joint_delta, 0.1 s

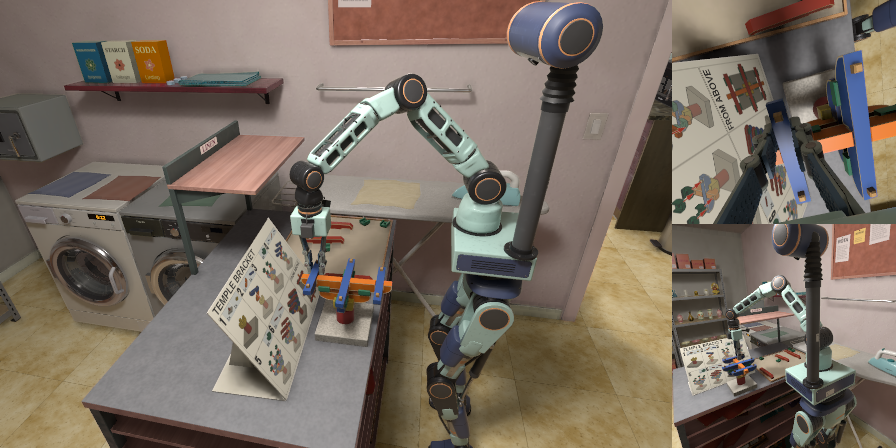R joints -8 39 36 90 -24 60 -43, 478 293 176, -3 1 -100, -100 -5 3, 19. Torso joints 431. Base. Camera 182 1160 844, 22 -84 -50, -97 -24 -3

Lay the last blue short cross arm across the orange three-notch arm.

R496495494525491472513491 B500500500
